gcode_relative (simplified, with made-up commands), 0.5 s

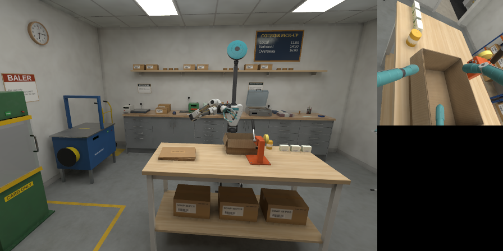R 485 -49 1210, 51 68 -53, 85 -50 17, 86, tips 0 -48 200, 43 25 200, -43 25 200. Base. Camera 2527 -325 1630, -96 -11 -24, -12 99 0

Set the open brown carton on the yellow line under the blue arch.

G91 G1 X18.3 Y33.2 Z-26.3 A-19.2 B3.3 C4.8 S60.4
M100 (thumb) 0.0 8.4 -1.0
M100 (index) -9.4 -5.0 -1.0
M100 (middle) 9.4 -5.0 -1.0
